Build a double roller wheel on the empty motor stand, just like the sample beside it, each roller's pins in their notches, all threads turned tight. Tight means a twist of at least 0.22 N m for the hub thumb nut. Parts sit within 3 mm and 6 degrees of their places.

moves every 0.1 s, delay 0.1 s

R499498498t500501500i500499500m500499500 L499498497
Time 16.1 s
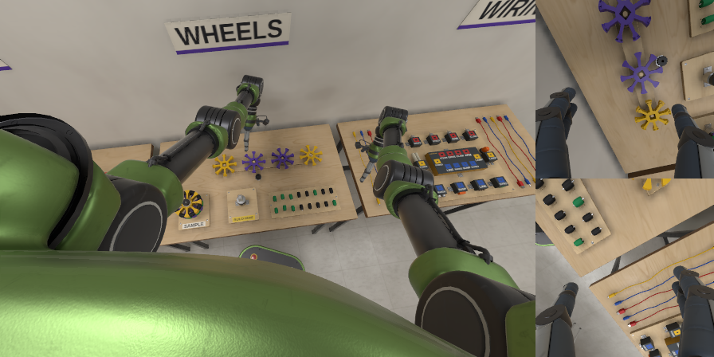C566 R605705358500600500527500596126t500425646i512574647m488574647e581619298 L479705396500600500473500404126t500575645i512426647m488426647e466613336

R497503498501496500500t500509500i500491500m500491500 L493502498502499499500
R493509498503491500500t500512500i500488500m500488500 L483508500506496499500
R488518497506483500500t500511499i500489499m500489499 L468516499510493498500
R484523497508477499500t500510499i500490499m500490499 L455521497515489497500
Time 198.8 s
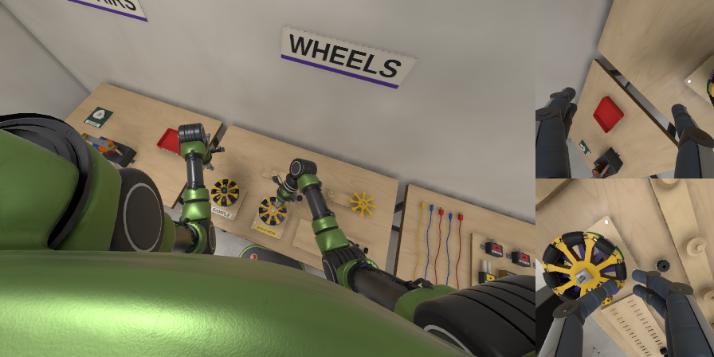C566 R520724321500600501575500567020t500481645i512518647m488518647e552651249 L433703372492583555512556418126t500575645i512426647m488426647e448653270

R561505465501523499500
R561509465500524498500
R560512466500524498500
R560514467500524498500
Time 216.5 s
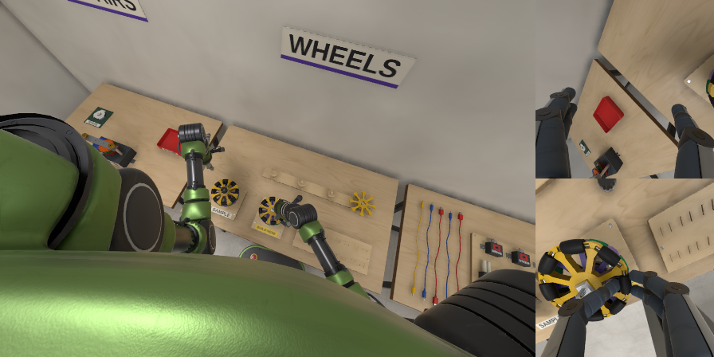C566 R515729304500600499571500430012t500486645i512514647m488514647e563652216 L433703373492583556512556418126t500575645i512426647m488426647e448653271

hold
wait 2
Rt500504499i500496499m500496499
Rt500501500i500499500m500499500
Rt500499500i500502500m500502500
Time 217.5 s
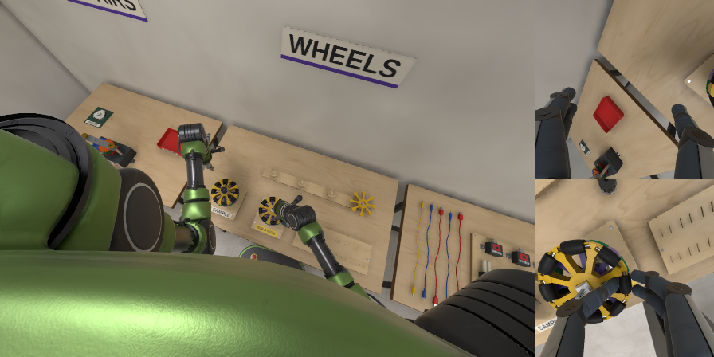C566 R515729304500600501571500430018t500483646i512517647m488517647e563652216 L433703373492583556512556418126t500575645i512426647m488426647e448653271

hold
R501493499
R504483499
R505480500
R504485500
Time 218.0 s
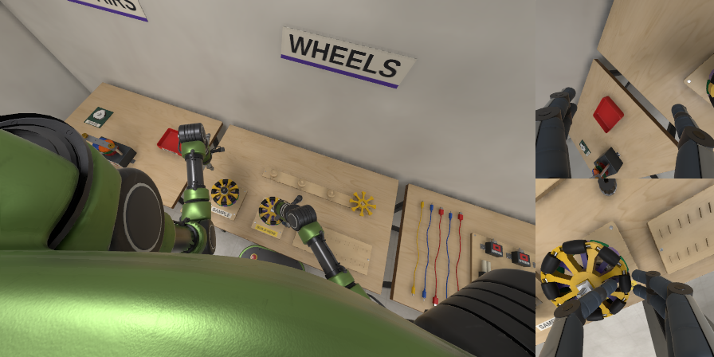C566 R515727304500600501571500430020t500481646i512518647m488518647e563651215 L433703373492583556512556418126t500575645i512426647m488426647e448653271

hold
hold
hold
R519498504500497500500t500496500i500504500m500503500
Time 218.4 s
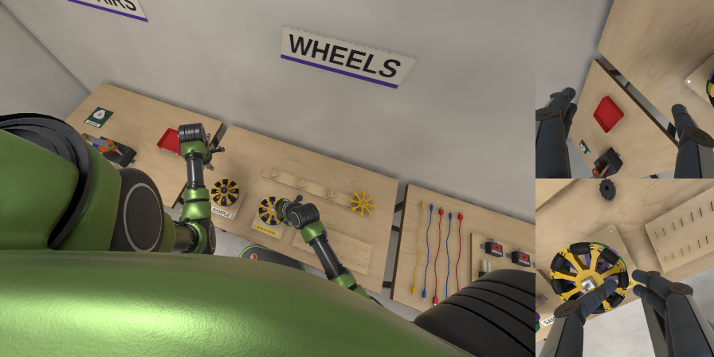C566 R516724304500600501571500430021t500481646i512518647m488518647e564651214 L433703373492583556512556418126t500575645i512426647m488426647e448653271

R538497509500494500500t500488500i500512500m500512500
R554498512500491500500t500480500i500520500m500520500
R558500513500491500500t500476500i500525500m500525500
R560503513500491500500t500475499i500525499m500525499
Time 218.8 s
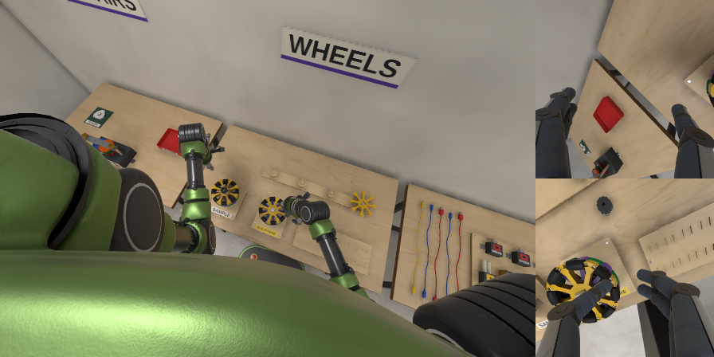C566 R527723307500600501575500434042t500470646i512528647m488528647e560651213 L433703373492583556512556418126t500575645i512426647m488426647e448653271

R560505514500491499500
R560507514500491499500
R560509514500491499500t500497500i500504500m500504500
R560510514500491499500
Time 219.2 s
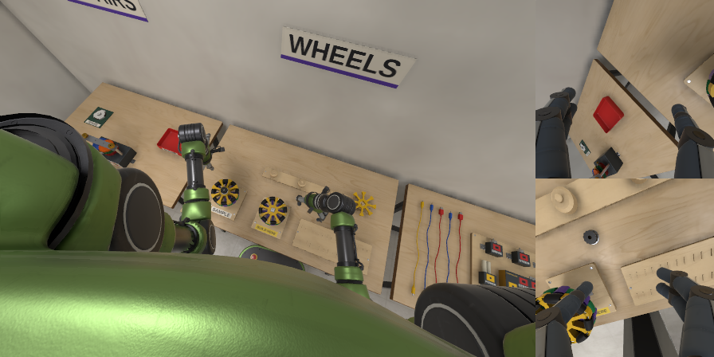C566 R548725312500600501582501443089t500446645i512552646m488552646e554652217 L433703373492583556512556418126t500575645i512426647m488426647e448653271

R560510513500490499500
R559510513500490499500
R560510513500491499500
R560510514500491499500
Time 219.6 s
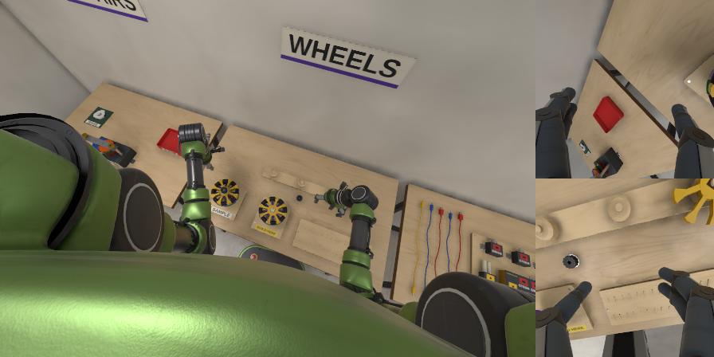C566 R569728317500600501588501453092t500445645i512554647m488554647e555653230 L433703373492583556512556418126t500575645i512426647m488426647e448653271

R559510514499491499500
R559510513499491500500
R558510513500492500500
R555510512500492500500
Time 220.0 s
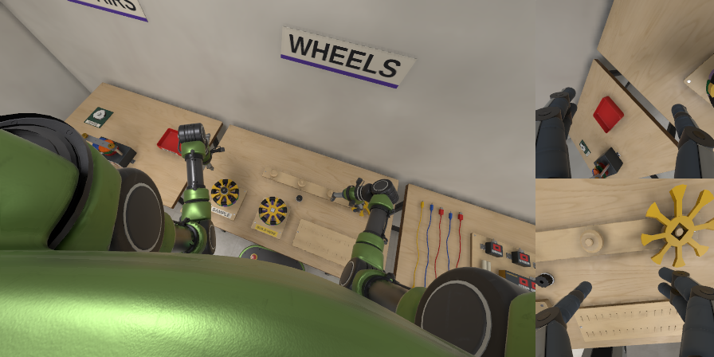C566 R590732322500600500593500463092t500445645i512554647m488554647e563652244 L433703373492583556512556418126t500575645i512426647m488426647e448653271

R549510511500492499500
R537513508
R523514505500497499500
R510511501
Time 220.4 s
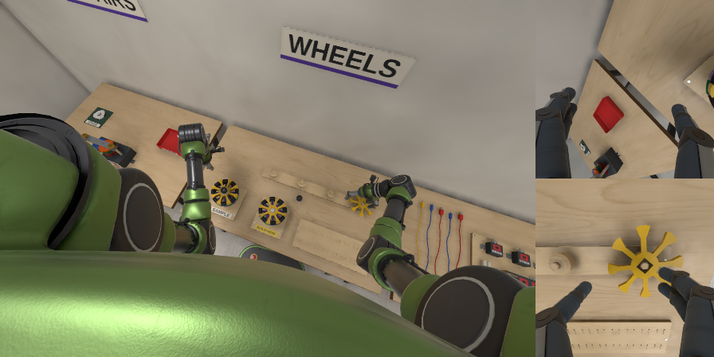C566 R607737326499600500596501471092t500445645i512554647m488554647e576647258 L433703372492583556512556418126t500575645i512426647m488426647e448653270

hold
hold
hold
hold
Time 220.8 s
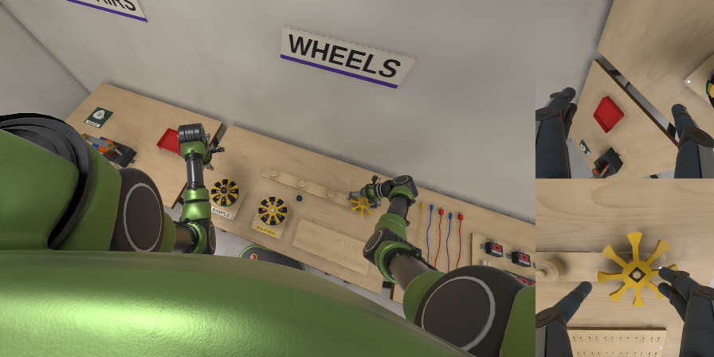C566 R610740327500600500596500472092t500445645i512554647m488554647e579645261 L433703372492583556512556418126t500575645i512426647m488426647e448653270

R500506501500499500500
R500513502
R500517502
R500515501
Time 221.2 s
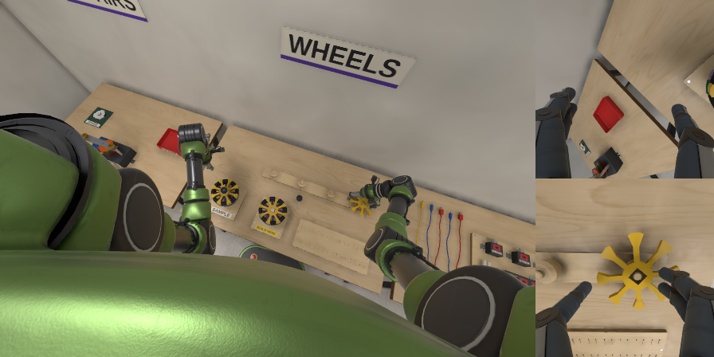C566 R610742327500600500596500473092t500445645i512554647m488554647e580644263 L433703372492583556512556418126t500575645i512426647m488426647e448653270

R500510499
hold
hold
R499499499
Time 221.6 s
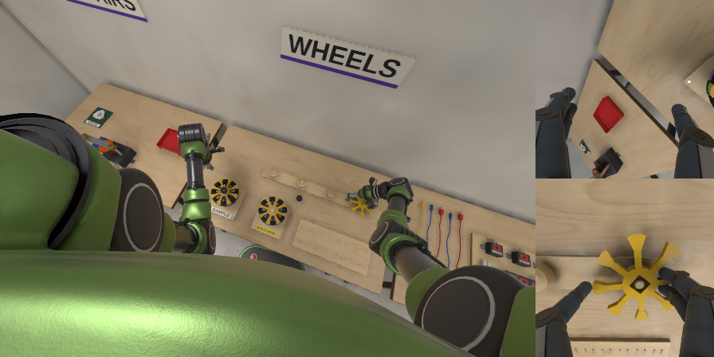C566 R610746327500600500596500473092t500445645i512554647m488554647e583642266 L433703372492583556512556418126t500575645i512426647m488426647e448653270

hold
hold
hold
Rt500505500i500495500m500495500
hold
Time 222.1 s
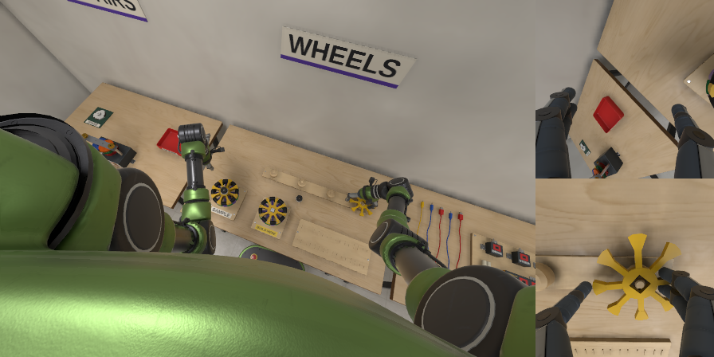C566 R610746328500600500596500473092t500445645i512554647m488554647e583642266 L433703372492583556512556418126t500575645i512426647m488426647e448653270

Rt500505500i500495500m500495500
Rt500499500i500495500m500495500
Rt500499500i500495500m500495500
Ri500495500m500500501
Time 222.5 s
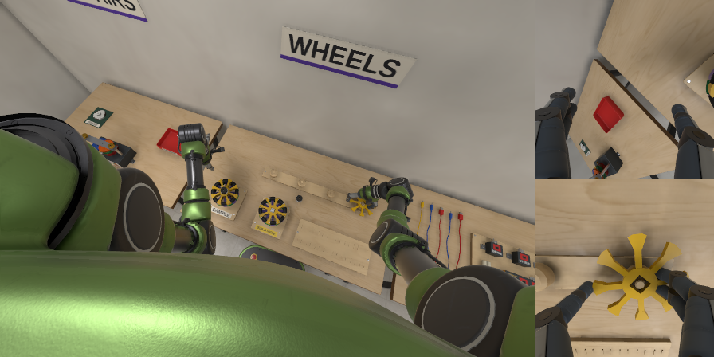C566 R610746328500600500596500473084t500449645i512549647m488549647e583642266 L433703372492583556512556418126t500575645i512426647m488426647e448653270

Ri500495500m500501500
Rt500503500i500498500m500498500
Rt500509500i500495500m500493499
Rt500514500i500491500m500489500
R499493499500499500500t500515500i500489500m500489500
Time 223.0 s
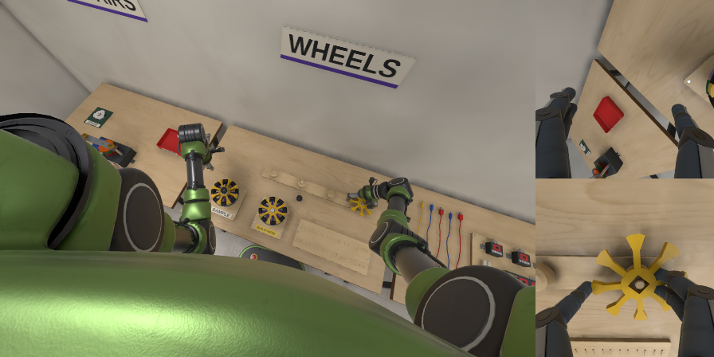C566 R610746328500600500596500473082t500448645i512547647m488547647e583642266 L433703372492583556512556418126t500575645i512426647m488426647e448653270

R497481499t500516500i500487500m500487500
R484473497500497500500i500487499m500487499
R464471494500494500500
R446475491500491500500
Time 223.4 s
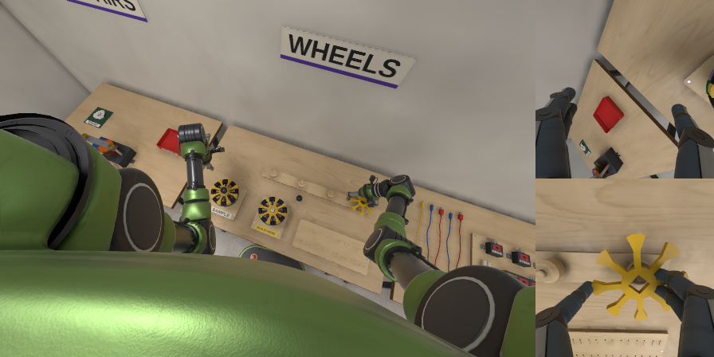C566 R607740327500600500597500475080t500449645i512546647m488547647e579645262 L433703372492583555512556418126t500575645i512426647m488426647e448653270

R435478489500489500500
R431481489500488500500
R430482489500488500500
R431483489500488500500
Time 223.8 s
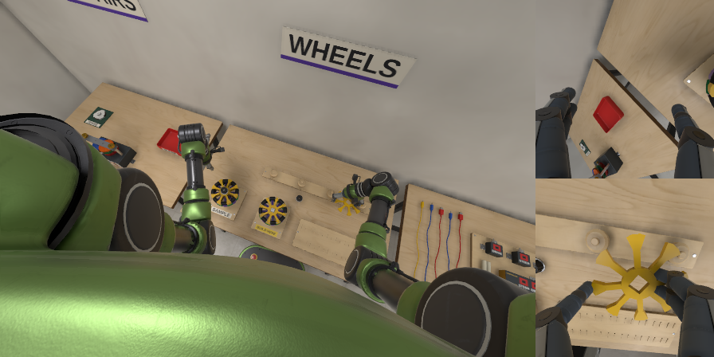C566 R586732324501600500599499488080t500449645i512546647m488546647e566651250 L433703372492583556512556418126t500575645i512426647m488426647e448653270

R431483488500488501500
R431484488500488501500
R431483489500488501500
R431483489500488501500
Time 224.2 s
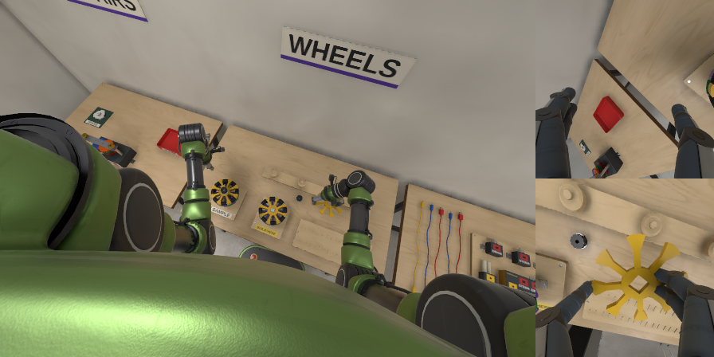C566 R561726321501600500600499503080t500449645i512546647m488546647e558653240 L433703372492583556512556418126t500575645i512426647m488426647e448653270

R431483489500488501500
R431485489500488501500
R430487489500488501500
R430490489500487501500
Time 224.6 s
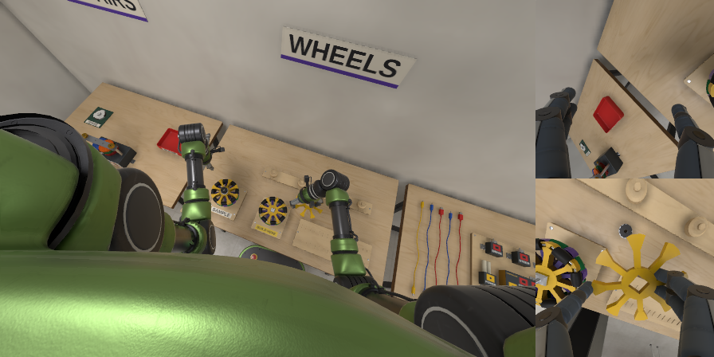C566 R537721317501600500598499518080t500449645i512546647m488546647e556653235 L433703373492583556512556418126t500575645i512426647m488426647e448653271

R429493489500487501500
R431497490500488501500
R433503490500489501500
R446511492500491502500
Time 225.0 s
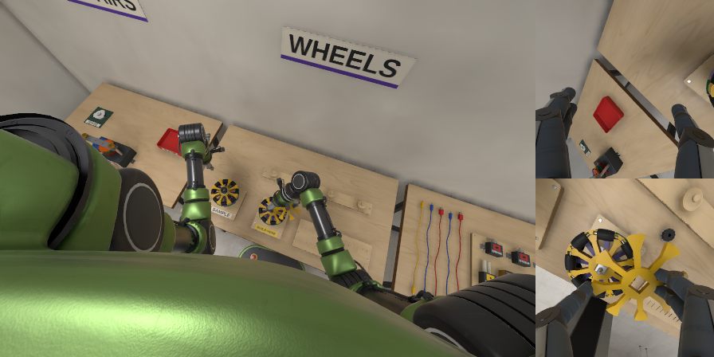C566 R512719313501600500594499533080t500449645i512546647m488546647e554653236 L433703373492583555512556418126t500575645i512426647m488426647e448653271

R466520495500494502500
R485520498
R496513499500499501500
hold
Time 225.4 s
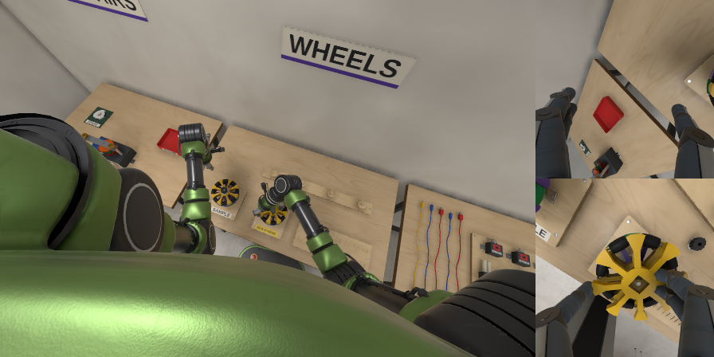C566 R501725312500600500592500539080t500449645i512546647m488546647e552653241 L433703373492583555512556418126t500575645i512426647m488426647e448653270

hold
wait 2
R500500499
R501501499500501500500
R501503499
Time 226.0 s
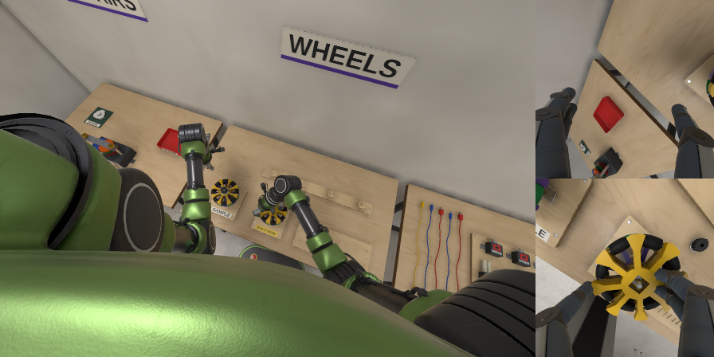C566 R500725312500600500592500539080t500449645i512546647m488546647e551653241 L433703373492583556512556418126t500575645i512426647m488426647e448653271

R501505498
R501505498
R500504499500499500500
R500502499500497500500
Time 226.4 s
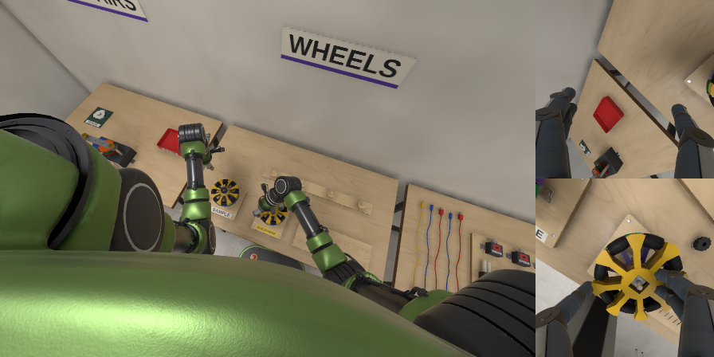C566 R500727312500600500592500539080t500449645i512546647m488546647e551653241 L433703373492583555512556418126t500575645i512426647m488426647e448653271

R501500499500496500500
R501500498501496500500
hold
R500501499500500500500
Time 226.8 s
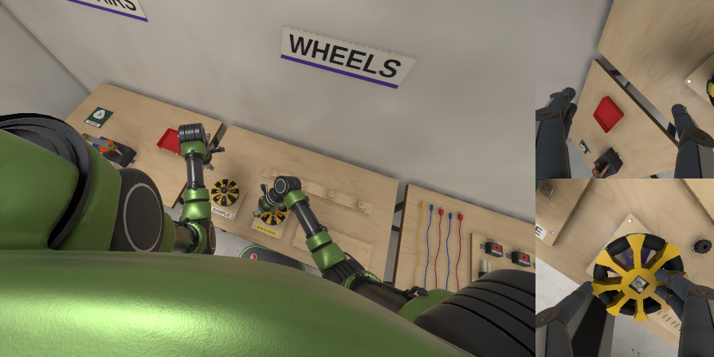C566 R501728312500600500591500542080t500449645i512546647m488546646e551653242 L433703373492583556512556418126t500575645i512426647m488426647e448653271

R500502499
R500502499500502500500
R500501499500504500500
R500500499500505500500
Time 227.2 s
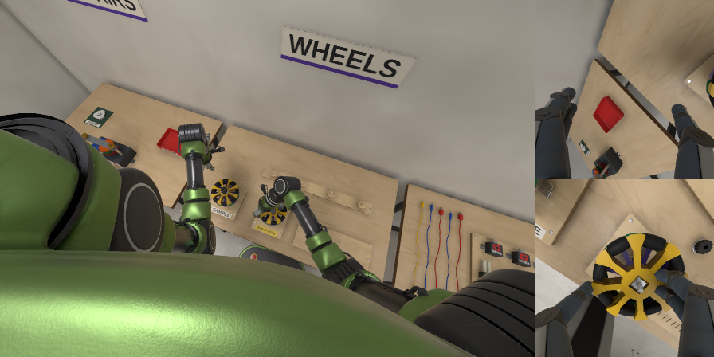C566 R500728312500600500591500542080t500449645i512546647m488546646e551652242 L433703373492583556512556418126t500575645i512426647m488426647e448653271

hold
R501500499
hold
hold
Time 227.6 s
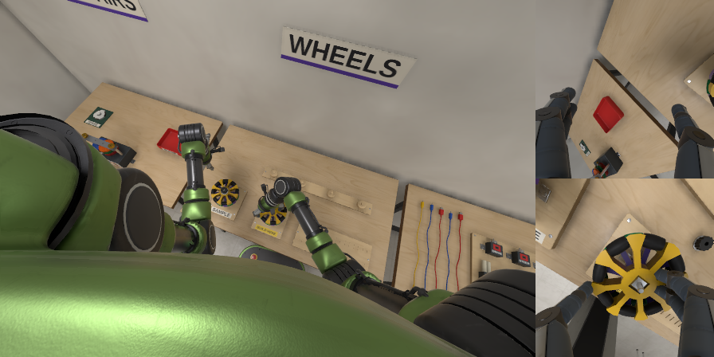C566 R500728312500600500593500538080t500449645i512546647m488546646e551653242 L433703373492583556512556418126t500575645i512426647m488426647e448653270

hold
hold
hold
hold
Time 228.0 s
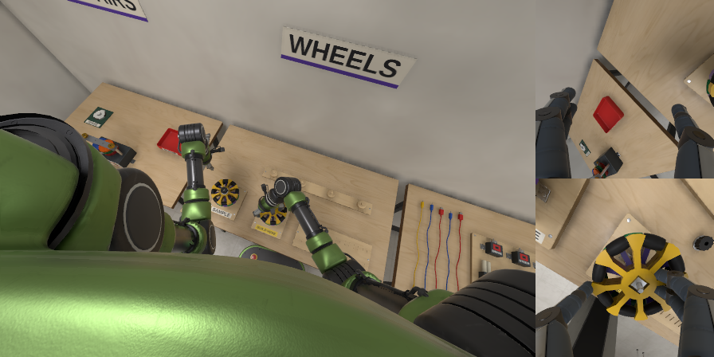C566 R501728312500600500593500538080t500449645i512546646m488546646e551653242 L433703373492583556512556418126t500575645i512426647m488426647e448653271

Rt500509500i500493500m500493500
R500499498t500502500i500499500m500499500
Rt500499500i500501500m500501500
R500498498t500498500i500502500m500502500
R500497499t500496500i500503500m500503500
R500496499t500494500i500508500m500507500
R500495499i500510500m500509500
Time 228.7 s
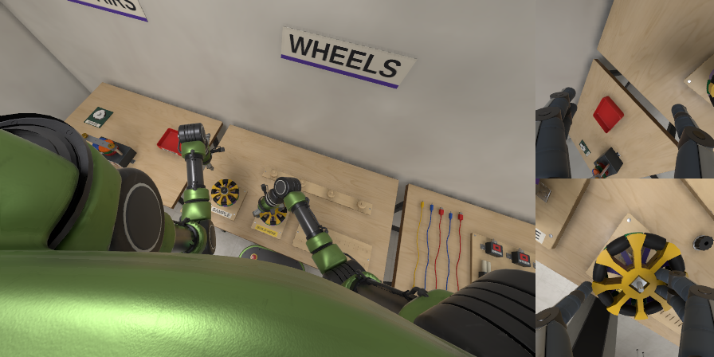C566 R500728311500600500593500538085t500447645i512549647m488549647e551653241 L433703372492583555512556418126t500575645i512426647m488426647e448653270

R501494499i500509500m500506500
Ri500507500
Rt500500501i500503500
Ri500498500
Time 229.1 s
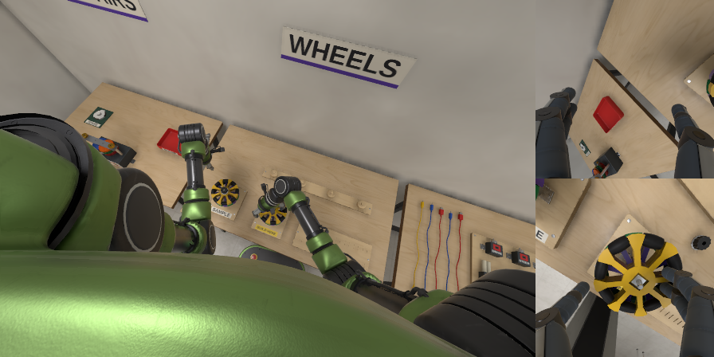C566 R500726312500600500593500538099t500442645i512559647m488557647e551653241 L433703373492583556512556418126t500575645i512426647m488426647e448653271

Rt500501500
hold
R500498499t500503500i500497500m500496500
R502489500501497500500t500511500i500489500m500488500
R504480501501493500500t500512500i500488500m500488500
R510479504500484500500t500511500i500488500m500488500
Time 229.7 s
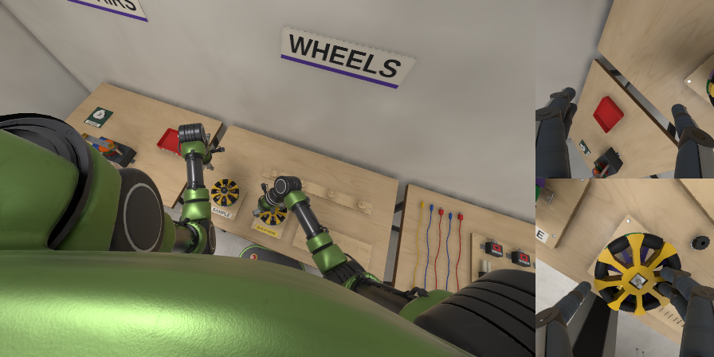C566 R501725312500600500592500538090t500446646i512554647m488552647e551653241 L433703373492583556512556418126t500575645i512426647m488426647e448653271

R515485508500475499500t500512500i500488500m500488500
R519491511501468498500t500512500i500488500m500488500
R520493511502466497500t500512500i500488500m500488500
R519494510506467494500t500502500i500499500m500498500
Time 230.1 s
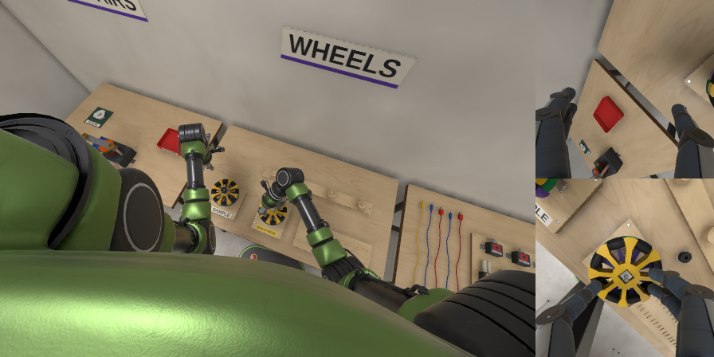C566 R505720314501600501579499561060t500461646i512539647m488537647e550652245 L433703373492583556512556418126t500575645i512426647m488426647e448653271

R518494508511469491500t500506499i500495499m500495499
R517494507515471490500t500501500i500499500m500499500
R517494506516471490500t500506499i500495499m500495499
R519496508515469493500t500502500i500497500m500498500
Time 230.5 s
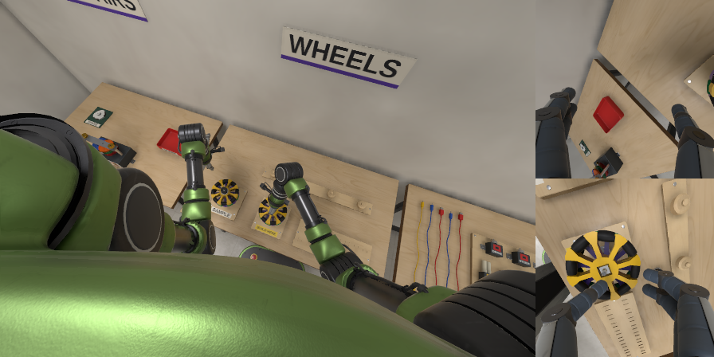C566 R512718318507599514550485585047t500468645i512533646m488531646e550652246 L433703372492583555512556418126t500575645i512426647m488426647e448653270

R520498509512467496500t500503500m500498500
R522503511508466498500t500508498i500494499m500494499
R522508511504465499500t500499500i500499500m500500501
R522513511501465499500
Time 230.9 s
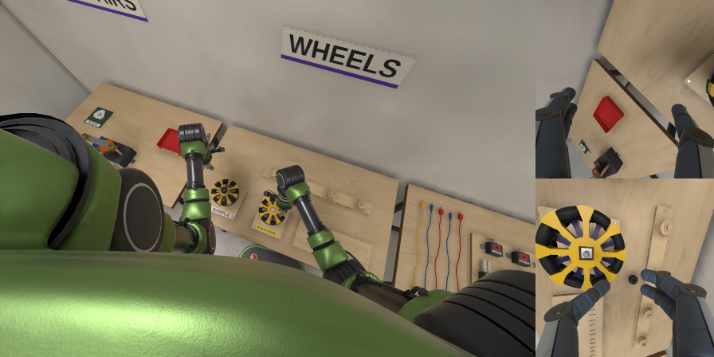C566 R518717322504595531513468594039t500473645i512529646m488528646e552653242 L433703373492583556512556418126t500575645i512426647m488426647e448653271

R522518511499465499500m500503501
R521522512496465498500m500501500
R521525512493466497500
R519525512490467495500
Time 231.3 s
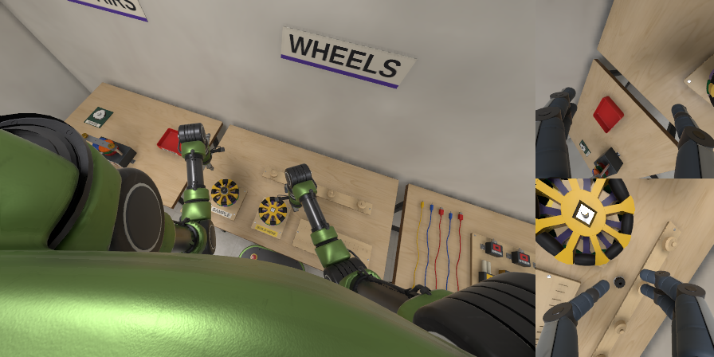C566 R526723327491595530472469591042t500470645i512529646m488529647e552652244 L433703373492583556512556418126t500575645i512426647m488426647e448653271

R519524511487468492500
R518524511487469490500
R518524511489469490500
R518525511493468493500
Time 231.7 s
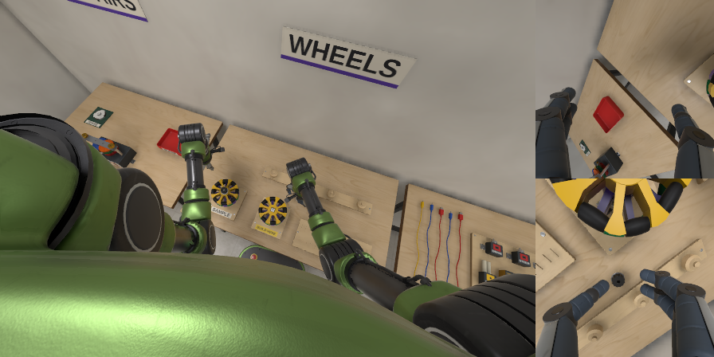C566 R532732331490599512437485576042t500470645i512529646m488529647e548649257 L433703372492583555512556418126t500575645i512426647m488426647e448653270

R518525510497469496500
R515525507500476498500
R510523504501484500500
R505516501
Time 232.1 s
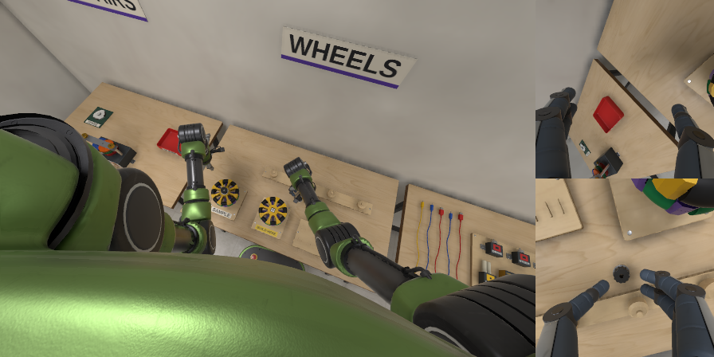C566 R539741334494600503413493549042t500470645i512529646m488529647e547646266 L433703372492583555512556418126t500575645i512426647m488426647e448653270

R502508500501497500500
hold
hold
hold
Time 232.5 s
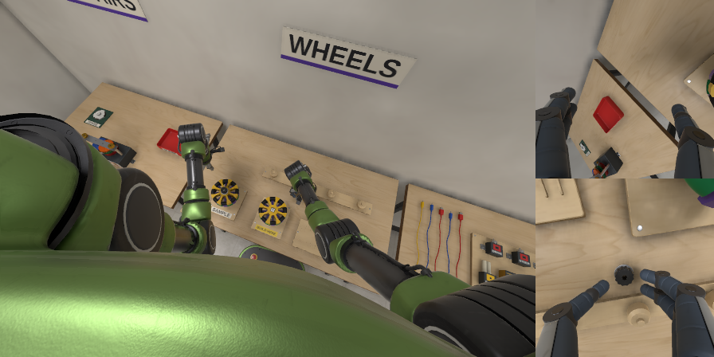C566 R540746335494600503410493542042t500470645i512529646m488529647e546645268 L433703372492583555512556418126t500575645i512426647m488426647e448653270

R500506499
R501514500
R501518500
R501517500
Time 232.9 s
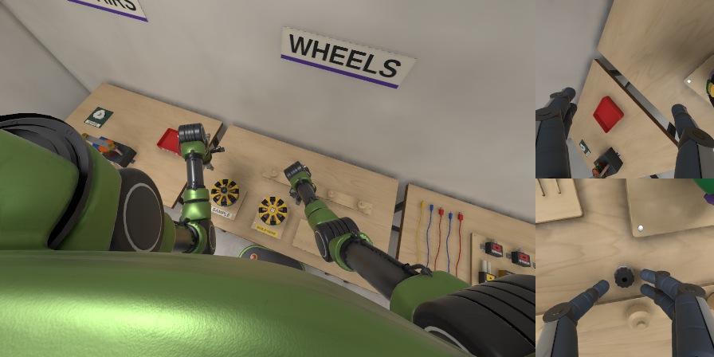C566 R540748335494600503410493542042t500470645i512529646m488529647e546644270 L433703372492583556512556418126t500575645i512426647m488426647e448653270

R500511499
R500505499
hold
hold
